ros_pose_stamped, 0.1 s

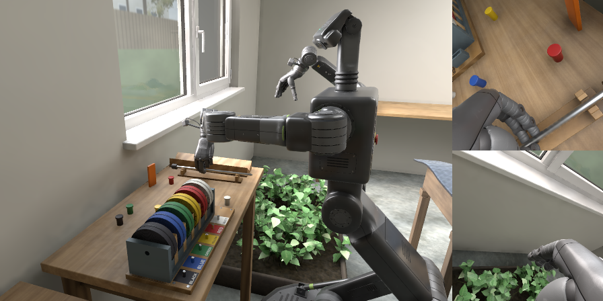R 331 -470 304, -1 0 -100, 91 -42 -1, 96, tips 15 -12 123, 21 106 124, 4 106 125, -13 107 122, -28 104 102. L 544 -26 40, 6 -30 -95, 20 -93 31, 5, tips 15 -37 124, 24 -56 125, 5 -56 125, -10 -42 57, -21 -39 54. Base. Camera -70 986 534, 42 -85 -33, -89 -45 1
right_pose: {position: {x: 0.3311, y: -0.4703, z: 0.3042}, orientation: {x: -0.842, y: -0.539, z: 0.002, w: 0.002}}
right_gripper: {position: 0.0960}
right_thumb: {thumb_x: 0.0149, thumb_y: -0.0120, thumb_z: 0.1231}
right_index: {index_x: 0.0211, index_y: 0.1056, index_z: 0.1242}
right_middle: {middle_x: 0.0040, middle_y: 0.1063, middle_z: 0.1253}
right_ring: {ring_x: -0.0125, ring_y: 0.1067, ring_z: 0.1216}
right_little: {little_x: -0.0281, little_y: 0.1044, little_z: 0.1022}
left_pose: {position: {x: 0.5438, y: -0.0258, z: 0.0403}, orientation: {x: 0.982, y: 0.104, z: 0.016, w: 0.156}}
left_gripper: {position: 0.0045}
left_thumb: {thumb_x: 0.0152, thumb_y: -0.0367, thumb_z: 0.1236}
left_index: {index_x: 0.0241, index_y: -0.0562, index_z: 0.1251}
left_middle: {middle_x: 0.0054, middle_y: -0.0562, middle_z: 0.1252}
left_ring: {ring_x: -0.0097, ring_y: -0.0417, ring_z: 0.0569}
left_little: {little_x: -0.0207, little_y: -0.0386, little_z: 0.0535}
base: {forward: 0.0000, left: 0.0000, turn_left: 0.000}

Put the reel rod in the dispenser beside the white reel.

left_pose: {position: {x: 0.5412, y: -0.0246, z: 0.0671}, orientation: {x: 0.984, y: 0.082, z: 0.012, w: 0.156}}
left_gripper: {position: 0.0000}
left_thumb: {thumb_x: 0.0172, thumb_y: -0.0545, thumb_z: 0.1167}
left_index: {index_x: 0.0220, index_y: -0.0464, index_z: 0.1212}
left_middle: {middle_x: 0.0055, middle_y: -0.0465, middle_z: 0.1207}
left_ring: {ring_x: -0.0099, ring_y: -0.0419, ring_z: 0.0564}
left_little: {little_x: -0.0203, little_y: -0.0389, little_z: 0.0536}
base: {forward: -0.0001, left: -0.0001, turn_left: 0.000}
